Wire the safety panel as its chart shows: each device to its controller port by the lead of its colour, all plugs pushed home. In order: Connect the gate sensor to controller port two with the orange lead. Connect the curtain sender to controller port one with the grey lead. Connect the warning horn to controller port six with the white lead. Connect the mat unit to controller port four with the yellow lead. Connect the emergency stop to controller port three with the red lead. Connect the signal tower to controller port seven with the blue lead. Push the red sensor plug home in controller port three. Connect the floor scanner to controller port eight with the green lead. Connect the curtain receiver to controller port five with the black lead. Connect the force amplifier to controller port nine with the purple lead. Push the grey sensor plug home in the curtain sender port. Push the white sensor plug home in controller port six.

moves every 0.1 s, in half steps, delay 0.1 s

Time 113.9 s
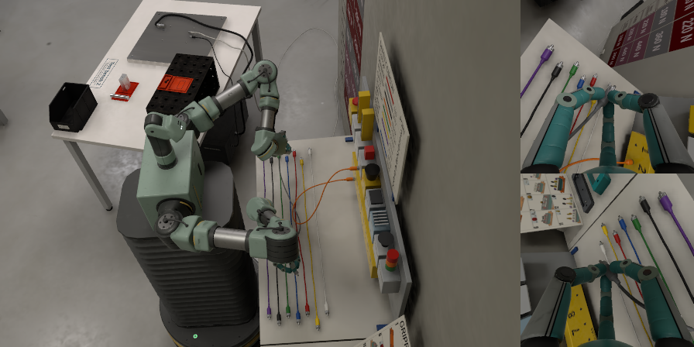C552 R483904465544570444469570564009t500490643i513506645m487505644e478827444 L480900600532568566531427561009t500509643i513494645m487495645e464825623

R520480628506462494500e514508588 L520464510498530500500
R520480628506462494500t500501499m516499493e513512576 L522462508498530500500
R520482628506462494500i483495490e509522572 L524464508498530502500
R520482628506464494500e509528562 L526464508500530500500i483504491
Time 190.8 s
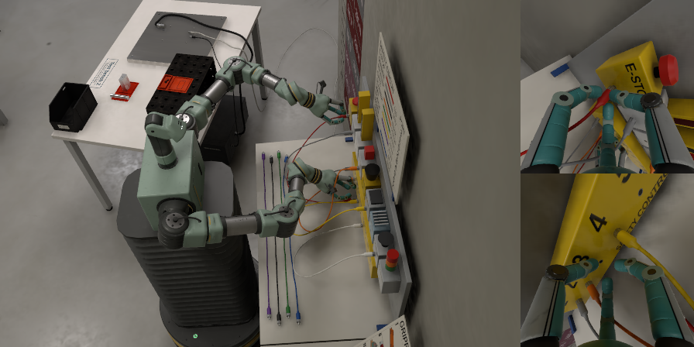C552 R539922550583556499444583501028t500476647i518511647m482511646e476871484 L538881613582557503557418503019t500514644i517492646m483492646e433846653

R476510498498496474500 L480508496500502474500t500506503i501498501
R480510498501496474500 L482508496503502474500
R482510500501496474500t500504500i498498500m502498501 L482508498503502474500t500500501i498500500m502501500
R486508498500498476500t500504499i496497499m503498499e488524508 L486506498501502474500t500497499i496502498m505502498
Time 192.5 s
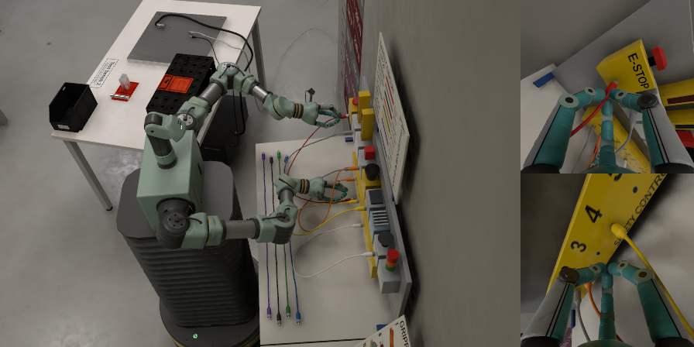C552 R535924550595532502468595499004t500490647i509505647m491505647e472879484 L534883612594533502533406501006t500512646i510494645m491495645e425855656

R500490498 L498492496t500495498i494503497m506504497
R502484496 L500488496t500496498i495503498m505503497
R508484496 L506488496t500496498i494503497m507504497
R514490494 L512492498t500497499i493504497m508504496
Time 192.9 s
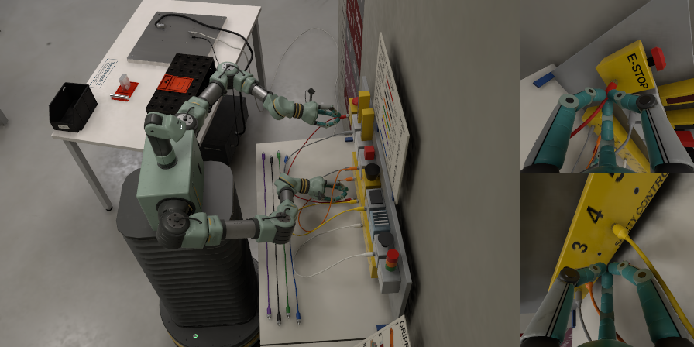C552 R536923550595532502468595499004t500490647i509505647m491505647e473878483 L534882612594533502533406501003t500508644i509495645m491495645e425854656

R518496494 L518496498t500496498i492505495m509505495
R518500494 L522498498t500496498i491505495m509506494
R512500496 L522498498t500495498i490506494m510506494
R508500498 Lt500495498i489507494m511507493
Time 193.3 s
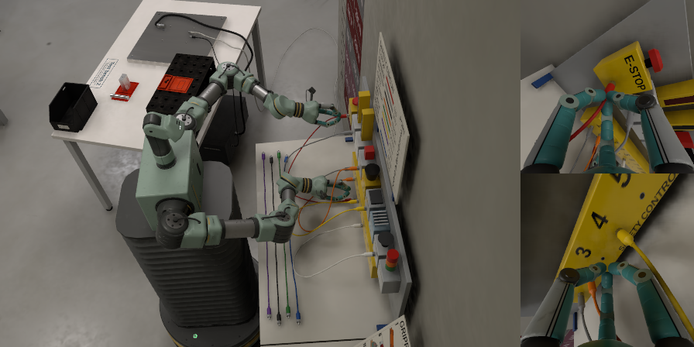C552 R538922549595532502468595499004t500490647i509505647m491505647e473877484 L536881612594533502533406501002t500507644i509494645m492495645e427854655

R496498500 L506498498t500494497i488507493m512508492
R486498504 L498500498t500493497i487508493m514508492
R484498502 L496500498t500492496i486509492m514509491
Li486509491m515509490
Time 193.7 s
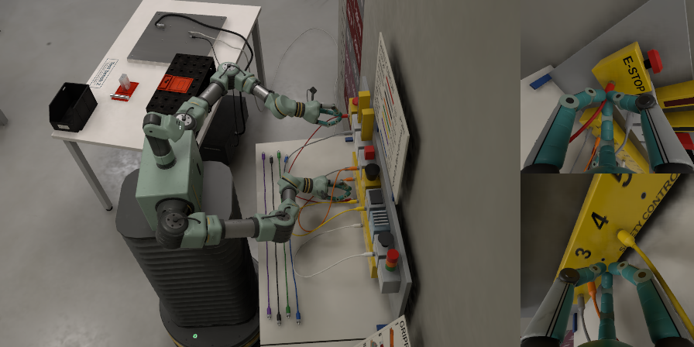C552 R538922550595532502468595499004t500490647i509505647m491505647e473878484 L536881612594533502533406501002t500507644i509495645m492495645e426854656

L498498498t500490494i484509490m516509489
hold
hold
hold
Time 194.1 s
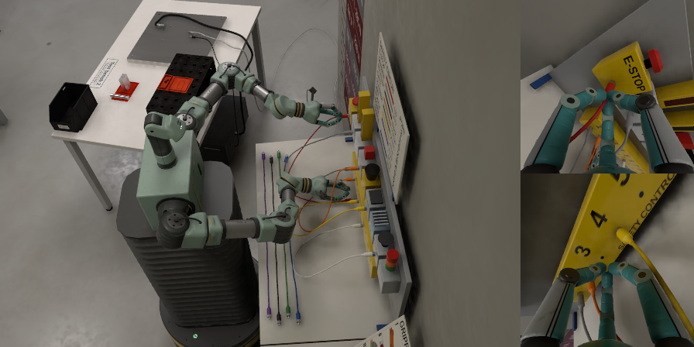C552 R537922550595532502468595499004t500490647i509505647m491505647e473878483 L536881612594533502533406501002t500508644i508495645m492496645e426854656

R498500498500500508500t500497500i503501500m498502500
R498504496500500516500t500489500i510505500m490506500
R498508494499500528500t500489500
R498514494499500536500
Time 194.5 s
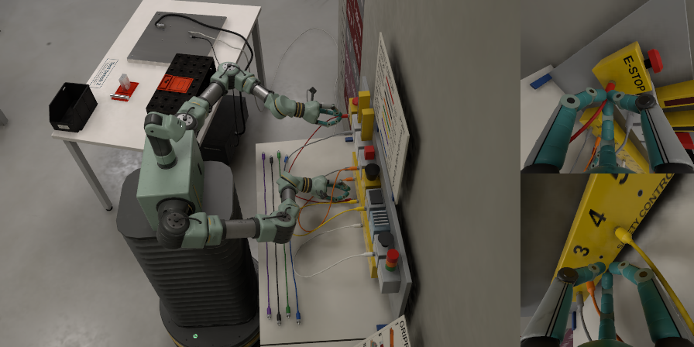C552 R537923550593537502463593499015t500484647i513508647m487508647e474877483 L536881612594533502533406501002t500508644i508496645m492496645e426854656

R498516494499500542500i504503500
R498516494499500542500i503502500e512466502
R498514494499500536500
R498508496499500528500i502501500
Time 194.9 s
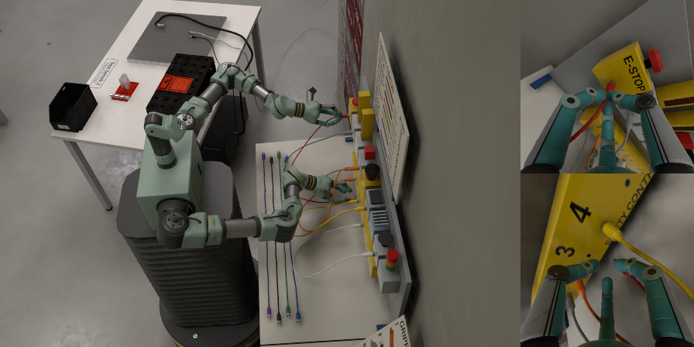C552 R537927549581559501441581498027t500478647i519511647m481511647e476871482 L536881612594533502533406501002t500508644i508496645m492496645e426854656

hold
R498498498502500508500
hold
hold
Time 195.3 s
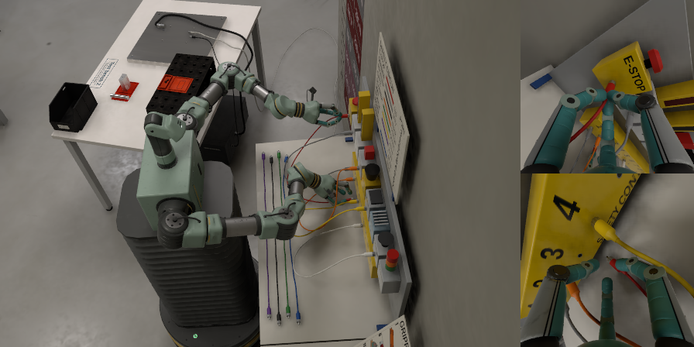C552 R537929549575567501433575498028t500478647i520511647m481511647e476870482 L536881612594533502533406501002t500508644i508496645m492496645e426854656

hold
R502508494500490500500
R506520492500480500500i499500500
R510526490500480500500
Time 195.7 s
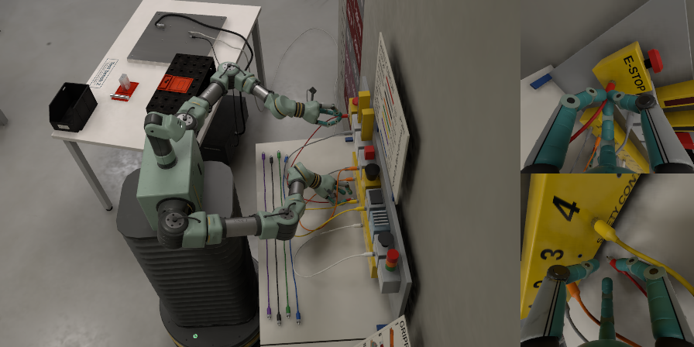C552 R537929549574567503433574497028t500478647i520512647m481511647e477870480 L536881612594533502533406501002t500508644i508496645m492496645e426854656

R510522494
R508514498
R504510500
R502506500
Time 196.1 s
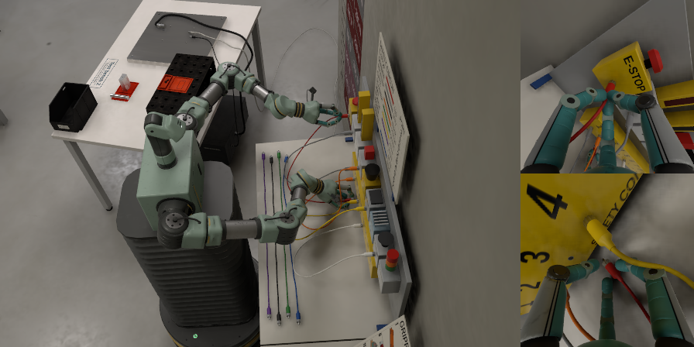C552 R539934548574567508434574492028t500478647i519511647m481511647e476872479 L536881612594533502533406501002t500508644i508496645m492496645e426854656

R500504498
R498504498i500499500
R496506498t500502500i498498500m502499500
R496508498t500504499i496498498m505497498
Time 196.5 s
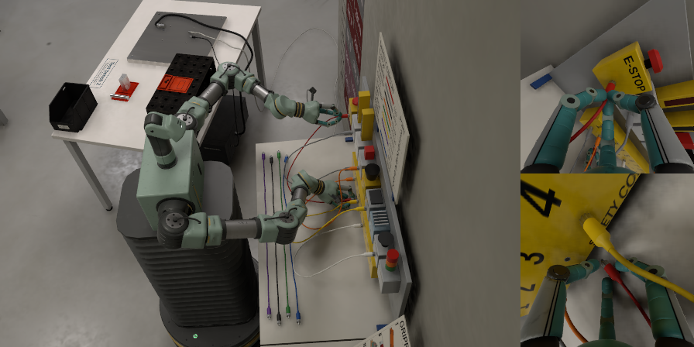C552 R540935548574567509434574492027t500478647i519510646m481510647e476872479 L536881612594533502533406501002t500508644i508496645m492496645e426854656

Rt500508497i490495496m511495495
Rt500512495i485493493m516493492
Rt500498501i502503502m497504502
Ri504505503
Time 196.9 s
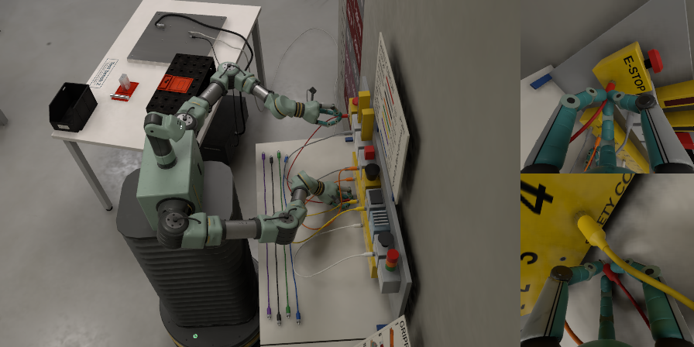C552 R539936548574567509434574492011t500488643i514505644m487505644e476873479 L536881612594533502533406501002t500508644i508496645m492496645e426854656

Rt500495503i501504502m499504502
R496500498500500500500t500505499i493499498m507498498
Rt500511495i487495494m513494494
Rt500512494i485493492m515493492
